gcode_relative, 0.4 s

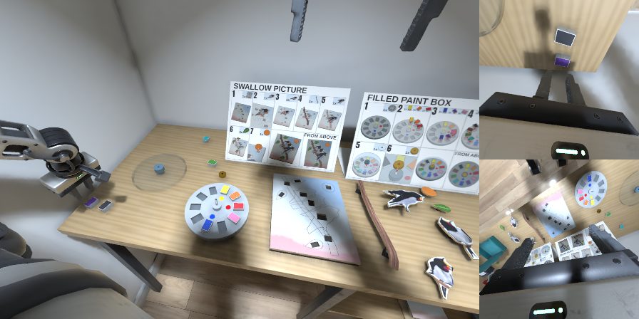R 402 29 475, 0 0 -100, 0 100 0, 110. L 233 606 69, -1 36 -93, -100 -5 0, 28. Base. Head 25 42. Camera 116 35 510, 67 32 -67, 42 -91 0

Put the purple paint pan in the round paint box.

T2 G91 G1 X-0.6 Y2.9 Z-10.9 A0.2 B0.2 C0.0 S27.8
